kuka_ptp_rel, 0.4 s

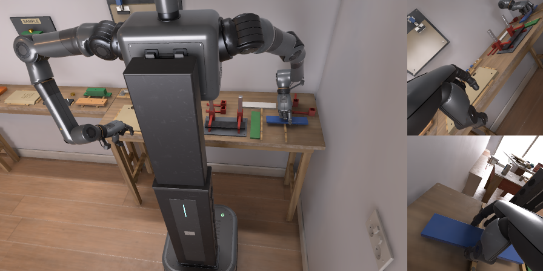R joints 50 47 -115 34 -58 74 5, 389 -461 832, -2 -22 -98, -98 18 -2, 26, tips 15 16 123, 26 74 125, 6 44 63, -14 42 56. L joints 14 90 -123 110 -99 -69 149, 102 303 943, 30 -7 -95, -86 41 -30, 32, tips 17 -13 123, 26 -79 125, 6 -44 75, -13 -40 67. Torso joints 870. Base. Camera -735 -211 1772, 72 13 -68, 11 -99 -7

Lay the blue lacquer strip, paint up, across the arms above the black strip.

R: PTP_REL {A1 2.04, A2 13.39, A3 2.41, A4 20.11, A5 2.89, A6 -2.59, A7 16.65}
R: GRIP(10.8)
